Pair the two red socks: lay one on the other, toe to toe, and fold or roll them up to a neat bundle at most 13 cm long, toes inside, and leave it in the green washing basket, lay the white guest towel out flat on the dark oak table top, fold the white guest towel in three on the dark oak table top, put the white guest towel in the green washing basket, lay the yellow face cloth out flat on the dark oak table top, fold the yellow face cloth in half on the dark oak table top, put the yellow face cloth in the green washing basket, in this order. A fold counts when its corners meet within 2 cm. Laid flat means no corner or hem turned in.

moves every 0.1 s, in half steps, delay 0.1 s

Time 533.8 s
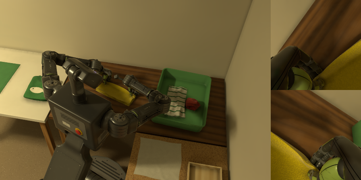C546 R508863588495599491548510587009t515532625i521557626m503554627r487548621l472551609e548802513 L460862616495600492444490418008t514468625i521443627m503446627r487451622l472447610e374794595

R496506490i500493499 L495506491t501489498i500506498m501505498
Ri500492499 Lt502485497i499507497m501506498
Rt500506499i499496499 Lt502481495i499507497m501507497
Rt500511497i499494497m500495498 L496504496m500507497
R500506494t501516496i499493497m500494498 Lt502482495i499507497
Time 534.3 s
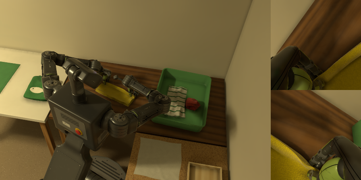C546 R507863588495599491548510587008t515531625i522553626m504554626r487547622l472549609e548802512 L460862615495600492444490418005t514469625i521449626m504448627r487452621l473451610e374794595

Rt501516496i499493497
Rt501516496 Lt502482495
Rt501517495i499493497m500494497 Li499508497
R500506494
R500502494 L496502496
R498482489503498497500 L495484491503500500500
R495460486507496496500m501494498 L494462487506500498500
R495446486507496496500e512470495 L494446487509500495500
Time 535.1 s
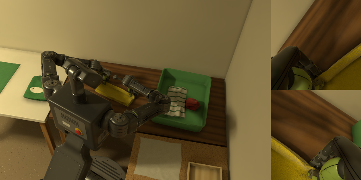C546 R507863587495599491548510587004t515532625i521550625m503552626r487547622l472549609e549802512 L459862615495599492444490418004t514468625i521449626m503449627r487453621l473451610e373794594

R492442488507498496500e509468498 L494442490509502495500
R486442493507500496500e501474504 L490444498507504496500
R483444502506502498500e493472514 L490444509504504496500
R474444510503504497500 L487444522503506497500e478474493
R468444518503508497500 L484446533503508497500
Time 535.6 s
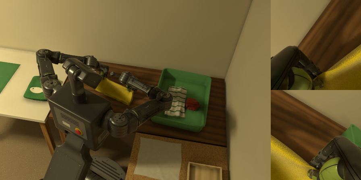C546 R504847586499600499547502588004t515532625i520550625m504552627r487547622l472549609e550794513 L457847614499600499442498418003t514468625i521449626m503449627r487453621l473451610e367789593

R462444526501512499500 L479444545501510499500
R456446531500514500500 L477444555500512500500
R453446534500514500500 L476444561500512500500t502482495
R453446534501516499500 L476446561500512500500
R453444534503516500500 L476446561501512499500
